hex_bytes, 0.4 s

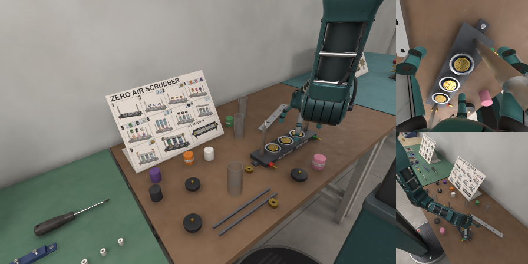R 373 474 735, 0 100 0, 54 0 -84, 148, tips 0 -83 152, 72 41 152, -72 42 152. Base. Camera 1336, -4 53 84, 100 8 0

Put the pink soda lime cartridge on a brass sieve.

7B58835C18048068393A280088C8037437948048C1791806800800800
